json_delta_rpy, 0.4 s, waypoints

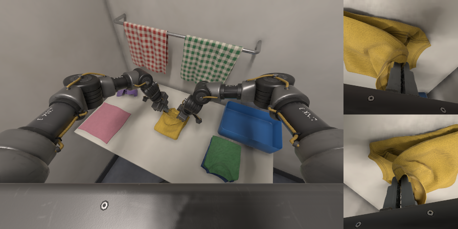R 558 -55 102, 32 22 -92, -84 51 -17, 4. L 599 31 102, 4 -39 -92, 90 -38 20, 3. Base. Head 0 56. Camera 122 0 758, 56 0 -83, 0 -100 0

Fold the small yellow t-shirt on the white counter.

{"right": {"position": {"x": 21.1, "y": -11.6, "z": -41.5}, "rotation": {"roll": -0.8, "pitch": -2.0, "yaw": -0.5}, "grip": 0.01}, "left": {"position": {"x": 20.7, "y": -11.7, "z": -41.8}, "rotation": {"roll": -0.6, "pitch": -2.0, "yaw": 1.4}, "grip": 0.01}}
